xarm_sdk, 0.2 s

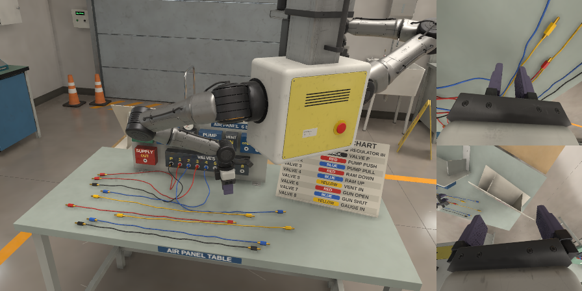R 326 -402 525, 0 0 -100, 0 -100 0, 94. L 257 118 91, -3 -9 -100, -96 27 0, 26. Base. Camera -764 652 828, 82 -39 -43, -42 -91 3
right.set_servo_cartesian([326.3, -402.1, 525.4, 180.0, 0.0, -0.1])
right.set_gripper_position(850)
left.set_servo_cartesian([257.2, 117.9, 90.7, 180.0, -5.5, -105.8])
left.set_gripper_position(236)
base.move(0.0, 0.0, 0.0)

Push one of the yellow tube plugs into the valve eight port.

right.set_servo_cartesian([326.3, -402.1, 525.5, 180.0, 0.0, -0.1])
left.set_servo_cartesian([220.9, 100.1, 83.9, 179.9, -4.8, -114.5])
base.move(0.0, -0.1, 0.0)
